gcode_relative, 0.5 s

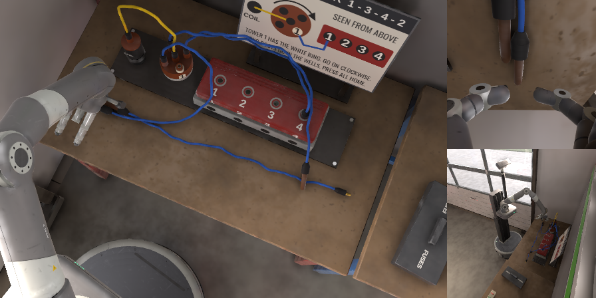R 524 424 43, -10 31 -95, -98 -21 3, 32, tips 0 -28 158, 30 125 157, 0 27 160, -30 121 160. Base. Camera 360 -190 1507, 19 13 -97, 58 -81 0

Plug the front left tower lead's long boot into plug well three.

G91 G1 X-22.2 Y-3.2 Z-32.0 A0.2 B-0.2 C-0.8 S35.3
